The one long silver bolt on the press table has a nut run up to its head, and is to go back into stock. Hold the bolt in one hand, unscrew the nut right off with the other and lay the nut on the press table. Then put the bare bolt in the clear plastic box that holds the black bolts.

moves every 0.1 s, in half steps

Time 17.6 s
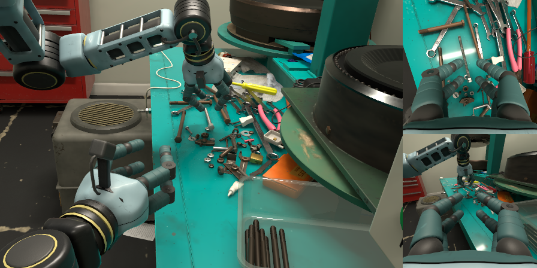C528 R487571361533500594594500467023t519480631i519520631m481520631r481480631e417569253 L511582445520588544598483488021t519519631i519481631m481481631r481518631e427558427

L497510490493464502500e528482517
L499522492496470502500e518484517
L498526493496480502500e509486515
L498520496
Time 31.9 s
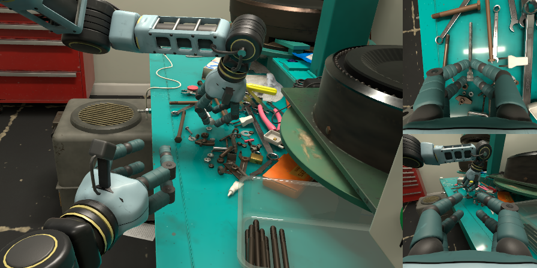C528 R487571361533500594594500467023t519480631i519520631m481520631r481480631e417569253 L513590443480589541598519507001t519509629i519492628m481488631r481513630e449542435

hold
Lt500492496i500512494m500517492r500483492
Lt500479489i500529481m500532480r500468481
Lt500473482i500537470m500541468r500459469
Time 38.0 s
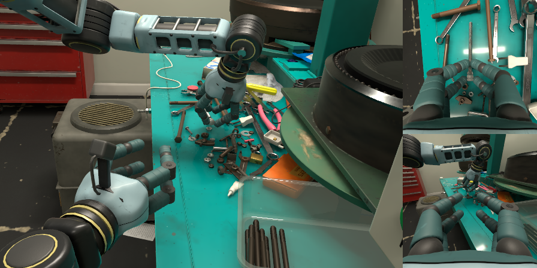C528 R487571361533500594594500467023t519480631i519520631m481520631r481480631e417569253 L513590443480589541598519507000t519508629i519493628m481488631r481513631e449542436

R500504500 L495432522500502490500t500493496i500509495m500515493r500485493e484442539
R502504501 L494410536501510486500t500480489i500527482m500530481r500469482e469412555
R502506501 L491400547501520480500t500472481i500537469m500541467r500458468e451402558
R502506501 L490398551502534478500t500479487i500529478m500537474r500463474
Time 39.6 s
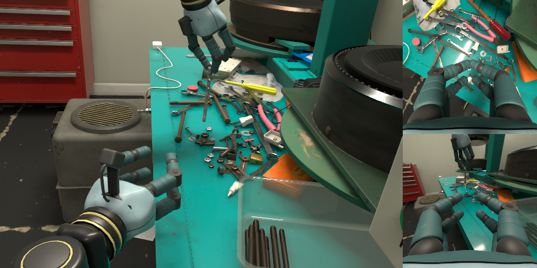C528 R489575363534500594594500466023t519480631i519520631m481520631r481480631e420570254 L513558440535590526556502417000t519505628i519495626m481489630r481512630e421498449

R503506500 L496498435498566506500t500498499i500504498m500513494r500487494
R503506500 L496498435498568506500t500504503i500494503m500503499r500497499
R503506500 L497500436498568506500t500504502i500494503m500503499r500497499
R502506501 L497500436496568505500
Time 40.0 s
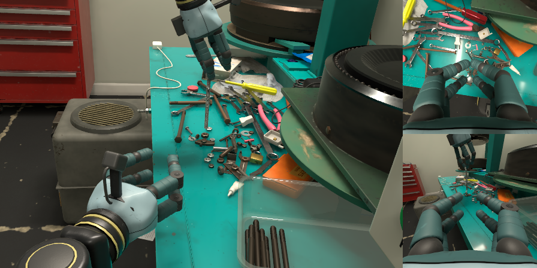C528 R490576363534500594594500466023t519480631i519520631m481520631r481480631e420571254 L512558430539591511522502402001t519509630i519492628m481488631r481513631e420496449

L497500433496568505500t500493496i500509495m500515493r500485493
R502504501 L491498428494568501500t500481489i500527483m500531481r500469482
R502504501 L486498422495568496500t500473482i500537470m500541468r500459468
R502504501 L479498417493566492500t500479487i500529478m500537474r500463474
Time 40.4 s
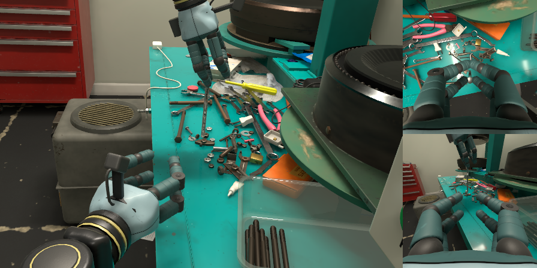C528 R490577364534500594594500466023t519480631i519520631m481520631r481480631e421571255 L511558419539592494485500401000t519505627i519496626m481489630r481512630e419495449

R500504500 L474500410492566488500t500486491i500521485m500530481r500470481
R500504500 L473498409491566485500t500492495i500513492m500522488r500478488
R500504500 L471498408490566484500t500498499i500504498m500513494r500487494
R500504500 L470498407490566484500t500504503i500494503m500503499r500497499
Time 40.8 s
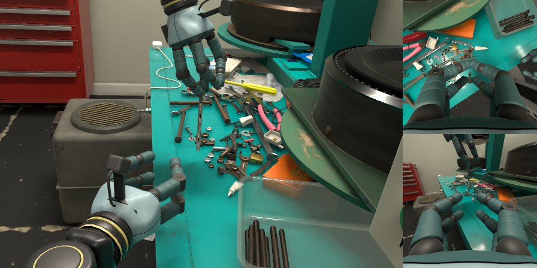C528 R490577364534500594594500466023t519480631i519520631m481520631r481480631e421571255 L508558405540589476451499413000t519506627i519495626m481489630r481512630e418493448

R503504500 L470500407491566485500t500504503i500494503m500503499r500497499
R503504500 L471502408491564485500i500495502
R503504500 L472506414492564488500t500493496i500509495m500515493r500485493
R500504500 L474512423493560492500t500481488i500527482m500531481r500469481
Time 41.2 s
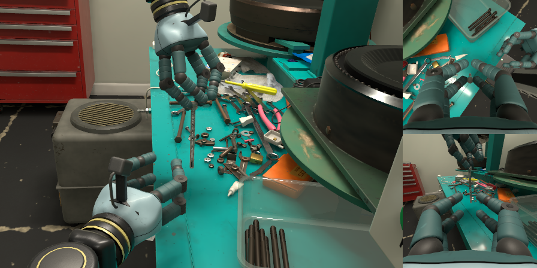C528 R491578365534500594594500466023t519480631i519520631m481520631r481480631e422571256 L503559390535584459424500435001t519508629i519491628m481488631r481513631e418496449

R500504500 L477516436495554496500t500473481i500537470m500541468r500459468
R500504500 L480518448498546499500t500479487i500529478m500537474r500463474
L486516460500536500500t500486492i500521486m500530481r500470482
R500502500502500501500 Lt500492496i500513492m500522488r500478489
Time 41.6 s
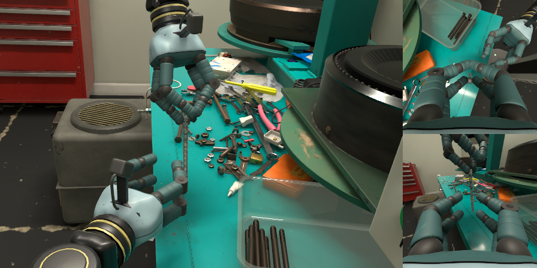C528 R491579365534500594594500466023t519480631i519520631m481520631r481480631e422571256 L500561381524583449409500458000t519505627i519495626m481489630r481512630e423503450

L494504488t500498499i500504498m500513494r500487494
Lt500504503i500494503m500503499r500497499
Lt500505502i500494503m500503499r500497499
Lm500503499
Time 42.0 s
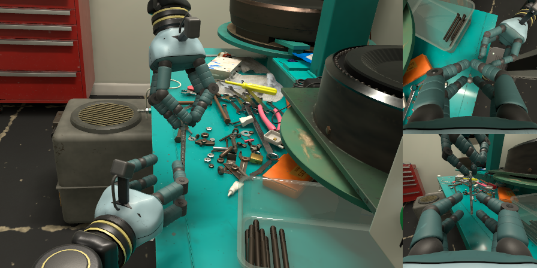C528 R491579365534500594594501466023t519480631i519520631m481520631r481480631e422571256 L499562380522583449408500462001t519509629i519492628m481488631r481513630e424505450

R500498497 Lt500494497i500509496m500515494r500485494
Lt500480489i500527482m500531481r500469482
Lt500472481i500537469m500541467r500459468
Lt500480487i500528478m500536474r500463474
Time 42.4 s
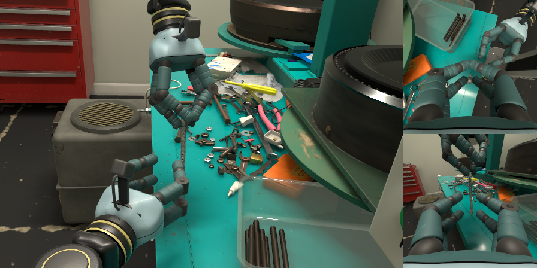C528 R491579365534500594594501466023t519480631i519520631m481520631r481480631e422571256 L499562380522583448408500462000t519505627i519495626m481489630r481512630e424505450

Lt500486492i500520486m500529482r500471482
Lt500492496i500512493m500521489r500479489
Lt500499500i500503499m500512495r500488495
Lt500505503i500494503m500502499r500497499
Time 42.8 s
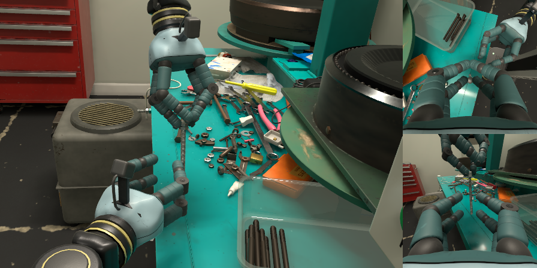C528 R491579365534500594594501466023t519480631i519520631m481520631r481480631e422571256 L499562380522583449408500462000t519505627i519495626m481489630r481512630e424505450

hold
hold
Lt500490494i500514492m500520490r500480490
Lt500478486i500531478m500535477r500466478
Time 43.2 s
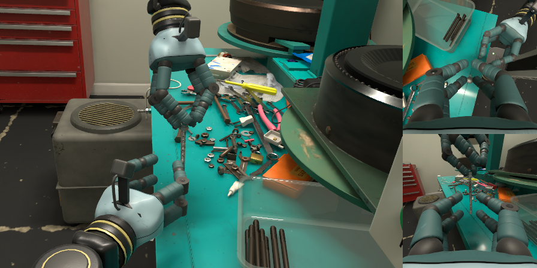C528 R491579365534500594594501466023t519480631i519520631m481520631r481480631e422571256 L499562380522583449408500462000t519508629i519492628m481488631r481512630e424505450

Lt500473482i500536470m500541468r500459469
Lt500480488i500528479m500536475r500464475
Lt500486492i500520486m500529482r500471482
Lt500493496i500512493m500521489r500479489
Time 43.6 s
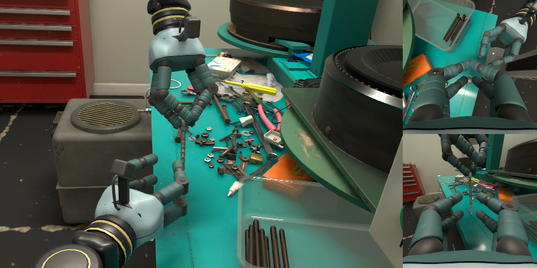C528 R491579365534500594594501466023t519480631i519520631m481520631r481480631e422571256 L499562380522583449408500462000t519505627i519495626m481489630r481512630e424505450

Lt500499500i500503499m500512495r500488495
Lt500505503i500494503m500503499r500498499
hold
hold
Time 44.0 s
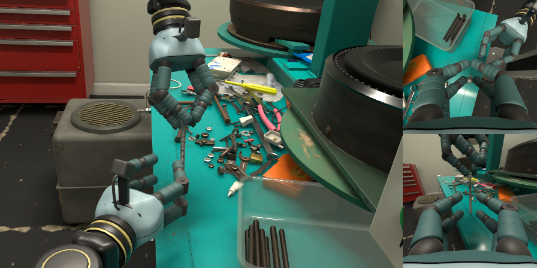C528 R491579365534500594594501466023t519480631i519520631m481520631r481480631e422571256 L499562380522583449408500462001t519509630i519492628m481488631r481513631e424505450

Lt500493497i500509496m500515494r500485494
Lt500480489i500527483m500530482r500469482
Lt500473480i500537469m500541467r500458468
Lt500479486i500529477m500537473r500463474
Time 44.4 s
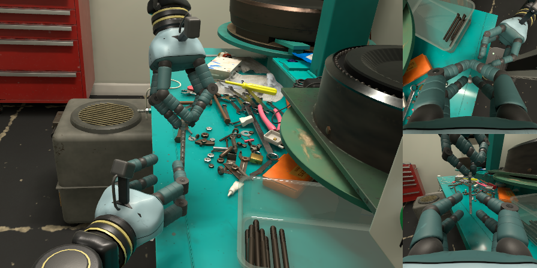C528 R491579365534500594594501466023t519480631i519520631m481520631r481480631e422571256 L499562380522583449408500462000t519505628i519495626m481489630r481512630e424505450

Lt500486491i500521485m500530481r500470482
Lt500492495i500513492m500522488r500478488
Lt500498499i500504498m500513494r500487494
Lt500504502i500494503m500503499r500497499
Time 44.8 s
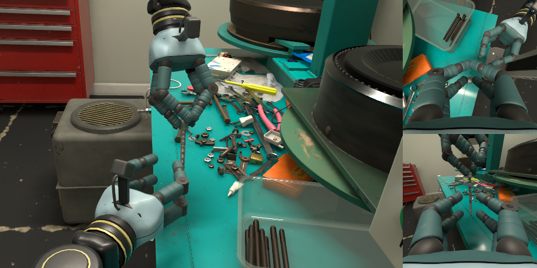C528 R491579365534500594594501466023t519480631i519520631m481520631r481480631e422571256 L499562380522583449408500462000t519506628i519495626m481489630r481512630e424505450

Lt500505502i500494503m500503499r500497499
Li500495502
Lt500492496i500511494m500517492r500483492
Lt500479488i500528481m500532480r500468480
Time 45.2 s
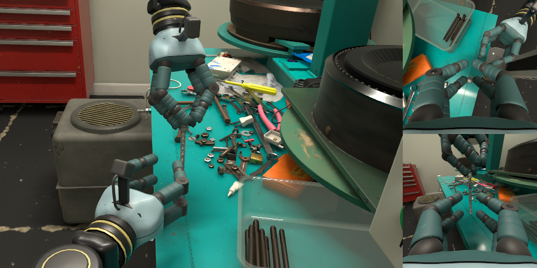C528 R491579365534500594594501466023t519480631i519520631m481520631r481480631e422571256 L499562380522583449408500462001t519509629i519492628m481488631r481513631e424505450

Lt500473482i500537470m500541468r500459468
Lt500480488i500528479m500536474r500464475
Lt500486492i500520486m500529482r500471483
Lt500492496i500512493m500521489r500479490
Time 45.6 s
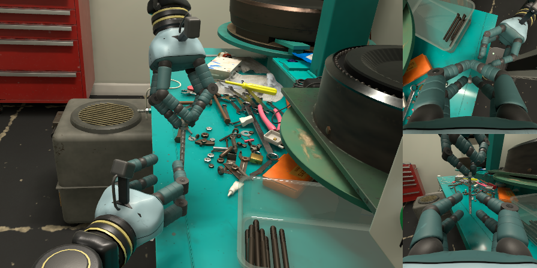C528 R491579365534500594594501466023t519480631i519520631m481520631r481480631e422571256 L499562380522583449408500462000t519505627i519495626m481489630r481512630e424505450

Lt500498500i500503499m500512495r500488495
Lt500505503i500494503m500503499r500497499
Li500494503r500497499
Li500495502
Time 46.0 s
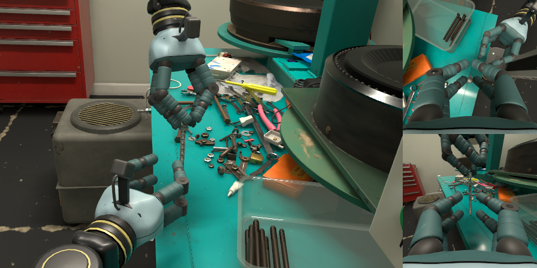C528 R491579365534500594594501466023t519480631i519520631m481520631r481480631e422571256 L499562380522583449408500462003t519509630i519491629m481488631r481513631e424505450

Lt500490494i500514492m500520490r500480490
Lt500477486i500531478m500535477r500465478
Lt500473481i500536470m500541467r500459468
Lt500481488i500527480m500535475r500465476
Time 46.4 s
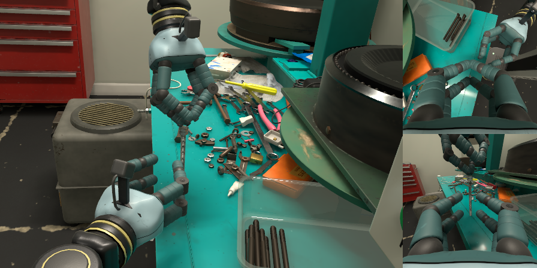C528 R491579365534500594594501466023t519480631i519520631m481520631r481480631e422571256 L499562380522583449408500462000t519505627i519495626m481496628r481505628e424505450

Lt500487493i500519488m500519487r500481488
Lt500494497i500510494m500510493r500489494
Lt500509504i500489505m500496503r500504503
Lt500509504i500488505m500495504r500505504
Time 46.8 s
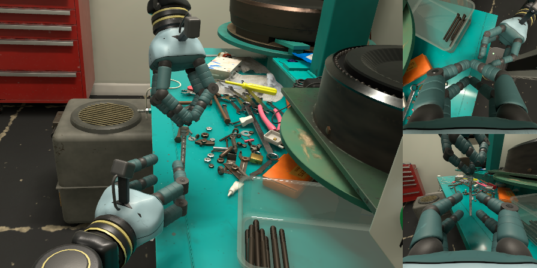C528 R491579365534500594594501466023t519480631i519520631m481520631r481480631e422571256 L499562380522583449408500462000t519509629i519492628m481493629r481507629e424505450

Lt500508503m500496503r500504503
Lt500503501i500495502m500500501r500501502
Lt500499500m500503500r500499501
Lt500501500i500498500r500498501
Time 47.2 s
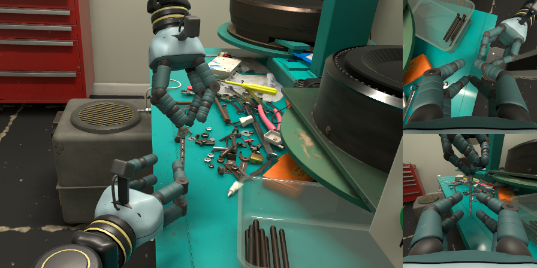C528 R491579365534500594594501466023t519480631i519520631m481520631r481480631e422571256 L499562380522583449408500462013t519514631i519484631m481492631r481508630e424505450

Lt500503500i500497500m500503500r500498500
Lt500494497i500511495m500511494r500490495
Lt500481490i500529484m500527482r500474483
Lt500471482i500540471m500538467r500463468
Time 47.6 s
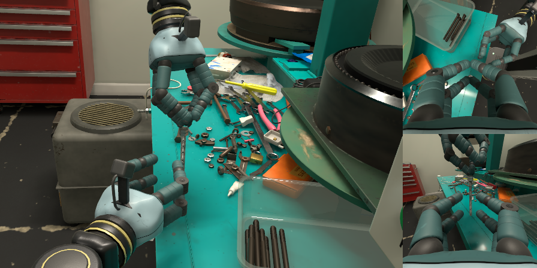C528 R491579365534500594594501466023t519480631i519520631m481520631r481480631e422571256 L499562380522583449408500462000t519506627i519495626m481495630r481505629e424505450

Lt500478485i500532475m500537466r500464467
Lt500484491i500523484m500531474r500470475
Lt500491495i500515491m500524482r500477483
Lt500497498i500506496m500515489r500486490
Lt500503501i500497501m500506496r500495496
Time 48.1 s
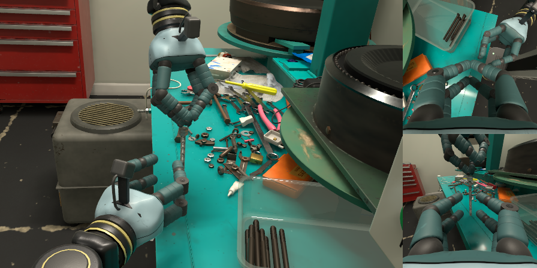C528 R491579365534500594594501466023t519480631i519520631m481520631r481480631e422571256 L499562380522583449408500462000t519507627i519495625m481494629r481505628e424505450

Lt500508503i500489504m500497500r500504501
hold
Lt500501501i500498501m500503498r500497498
Lt500485493i500520489m500522486r500479486
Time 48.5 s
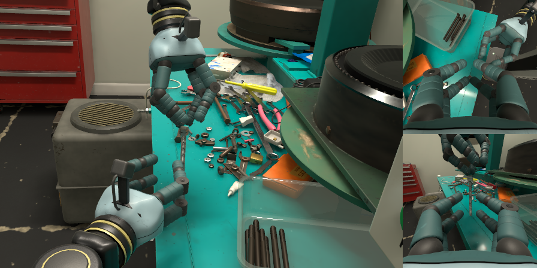C528 R491579365534500594594501466023t519480631i519520631m481520631r481480631e422571256 L499562380522583449408500462008t519512629i519488628m481493628r481507628e424505450

Lt500474484i500535475m500535472r500466472
Lt500477485i500532475m500534471r500466471
Lt500483489i500525482m500530475r500470475
Lt500489494i500517489m500523483r500477483
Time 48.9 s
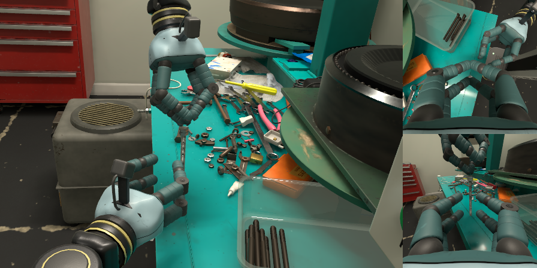C528 R491579365534500594594501466023t519480631i519520631m481520631r481480631e422571256 L499562380522583449408500462000t519505626i519496625m481495627r481505627e424505450

Lt500495497i500509495m500515490r500485490
Lt500501501i500501500m500506496r500494496
Lt500507503i500491504m500497501r500503501
Lt500508503i500488504m500494502r500506502
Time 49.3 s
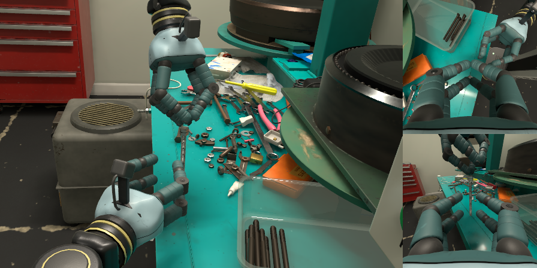C528 R491579365534500594594501466023t519480631i519520631m481520631r481480631e422571256 L499562380522583449408500462002t519510628i519492627m481493627r481507627e424505450

Lm500495502r500505502
Lt500491496i500512494m500515492r500485492
Lt500477487i500531480m500532477r500469477
Lt500474484i500536473m500536470r500464471
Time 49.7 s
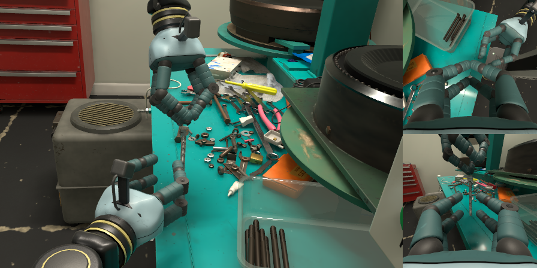C528 R491579365534500594594501466023t519480631i519520631m481520631r481480631e422571256 L499562380522583449408500462000t519506626i519496624m481495627r481505626e424505450

Lt500482488i500527479m500532472r500468473
Lt500488493i500519487m500526481r500475481
Lt500493497i500511494m500518488r500482489
Lt500499500i500503499m500510495r500491495
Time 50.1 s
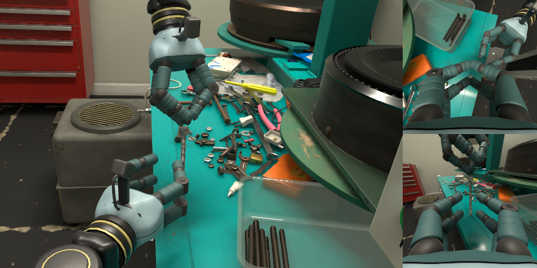C528 R491579365534500594594501466023t519480631i519520631m481520631r481480631e422571256 L499562380522583449408500462000t519506626i519496624m481495627r481505626e424505450

Lt500506503i500494503m500501500r500499500
Lt500509504i500488505m500494503r500506503
Lm500494502
Lt500497498i500503498m500506496r500494496
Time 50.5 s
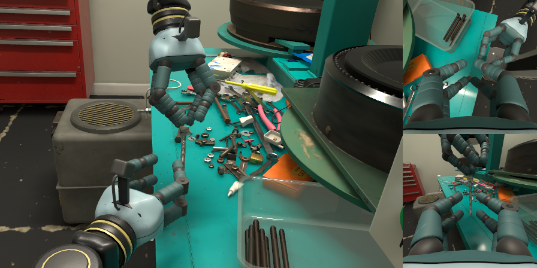C528 R491579365534500594594501466023t519480631i519520631m481520631r481480631e422571256 L499562380522583449408500462012t519514630i519486629m481490629r481510629e424505450

Lt500482490i500525485m500525483r500475483
Lt500472482i500537472m500536469r500464469
Lt500480487i500528479m500531474r500469474
Lt500487493i500518488m500524482r500476483
Lt500493497i500510495m500516490r500484490
Lt500500501i500502500m500508496r500493496
Lt500506503i500493504m500499501r500502501
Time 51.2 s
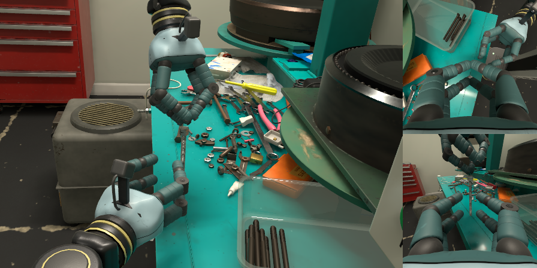C528 R491579365534500594594501466023t519480631i519520631m481520631r481480631e422571256 L499562380522583449408500462000t519508627i519495625m481494626r481506626e424505450

Lt500509504i500488505m500494503r500507503
Lt500507503
Lt500494497i500507496m500509495r500490495
Lt500479489i500528483m500527481r500472481
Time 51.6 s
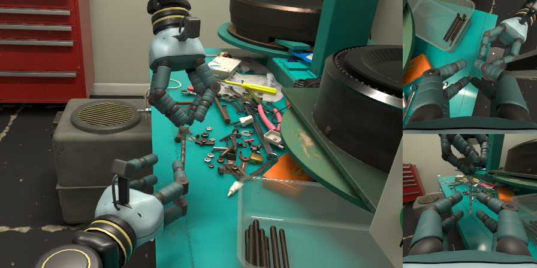C528 R491579365534500594594501466023t519480631i519520631m481520631r481480631e422571256 L499562380522583449408500462003t519510628i519491627m481494627r481506626e424505450

Lt500473482i500537472m500536470r500464470
Lt500482489i500525481m500530476r500470476
Lt500489494i500517489m500523484r500478485
Lt500495497i500508495m500515491r500486491
Lt500501501i500499500m500506497r500494497
Lt500507503i500491504m500497502r500503502
Lt500509504i500488505m500494503r500506503
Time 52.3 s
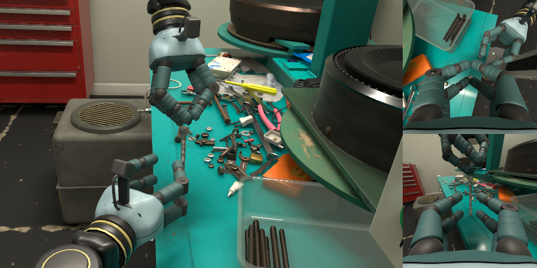C528 R491579365534500594594501466023t519480631i519520631m481520631r481480631e422571256 L499562380522583449408500462002t519510628i519492626m481493627r481507627e424505450

Lt500505502i500493503m500498501r500502501
Lt500489495i500515492m500518490r500483490
Lt500475485i500533477m500533474r500467475
Lt500475484i500534474m500533472r500467472
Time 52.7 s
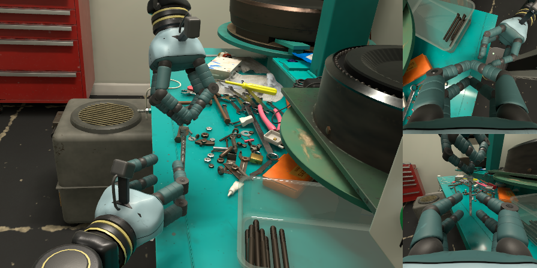C528 R491579365534500594594501466023t519480631i519520631m481520631r481480631e422571256 L499562380522583449408500462000t519506626i519496624m481495626r481505626e424505450

Lt500483489i500524482m500530475r500470476
Lt500489493i500516489m500523483r500477483
Lt500495497i500508495m500515490r500485490
Lt500501500i500500501m500506496r500494496
Lt500506503i500491504m500498501r500502501
Lt500509504i500487505m500494503r500506503
Lt500505502i500492503m500498501r500502501
Lt500489495i500514492m500517490r500483490
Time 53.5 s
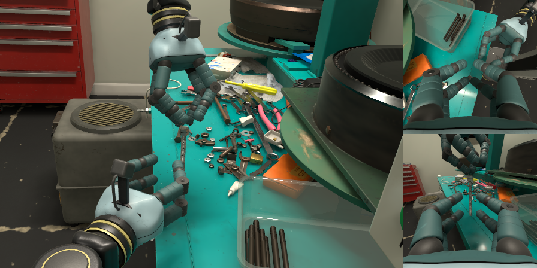C528 R491579365534500594594501466023t519480631i519520631m481520631r481480631e422571256 L499562380522583449408500462011t519514629i519487628m481491628r481509627e424505450

Lt500476486i500532478m500533475r500467476
Lt500475485i500534475m500533472r500467473
Lt500483489i500524482m500530475r500471476
Lt500489494i500516490m500523483r500478484
Lt500495498i500508496m500515490r500486491
Lt500501501i500500501m500507496r500494497
Lt500507503i500491504m500498501r500503501
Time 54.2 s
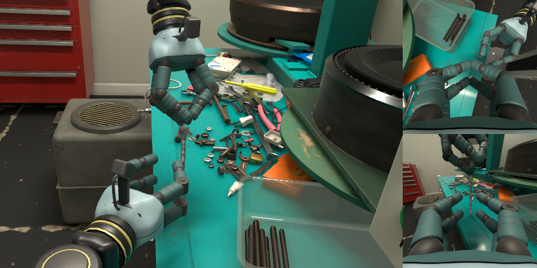C528 R491579365534500594594501466023t519480631i519520631m481520631r481480631e422571256 L499562380522583449408500462000t519508627i519495624m481494626r481505626e424505450

Lt500509504i500487505m500494503r500507503
Lt500505502i500492503m500498501r500502501
Lt500489495i500514493m500518490r500483491
Lt500476486i500532478m500533475r500467476
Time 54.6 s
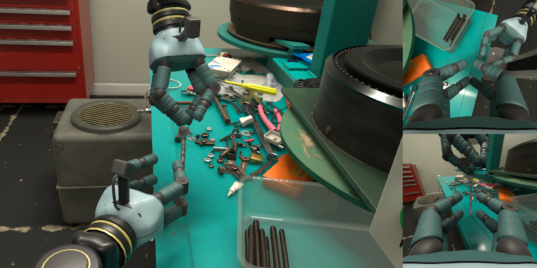C528 R491579365534500594594501466023t519480631i519520631m481520631r481480631e422571256 L499562380522583449408500462000t519508627i519494625m481495626r481506626e424505450

Lt500475484i500534475m500533472r500467473
Lt500483489i500524482m500530475r500470475
Lt500489494i500516489m500523483r500478483
Lt500495497i500508495m500515490r500485490
Lt500501501i500499500m500507496r500494496
Lt500507503i500491504m500498501r500503501
Lt500509504i500487505m500494503r500506503
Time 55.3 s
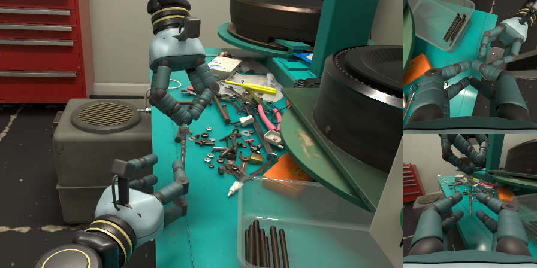C528 R491579365534500594594501466023t519480631i519520631m481520631r481480631e422571256 L499562380522583449408500462002t519510628i519492625m481493627r481507626e424505450

Lt500504502i500494503m500500501r500500501
Lt500488494i500516491m500519488r500481489
Lt500475485i500533477m500534473r500466474
Lt500476485i500533476m500532472r500468473
